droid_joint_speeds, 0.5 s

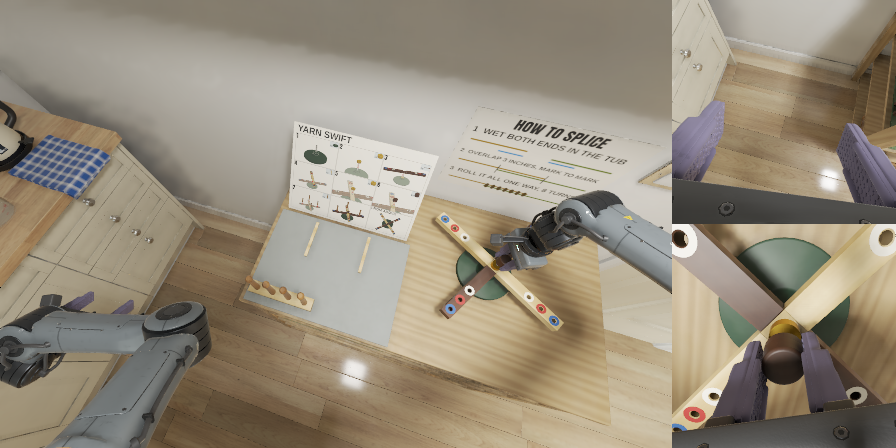R joints 73 58 -103 76 -61 -2 -167, 477 -458 129, 0 0 -100, 100 9 0, 31. L joints 39 0 94 91 55 -94 19, 338 598 127, 67 -1 -74, -16 -98 -13, 94. Torso joints 716. Camera 221 2 888, 43 1 -90, 3 -100 0

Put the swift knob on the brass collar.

[-0.04, -0.03, -0.01, -0.04, 0.04, 0.00, -0.01, 1.00, 0.00, 0.00, 0.00, 0.00, 0.00, 0.00, 0.00, 0.00, 0.000]
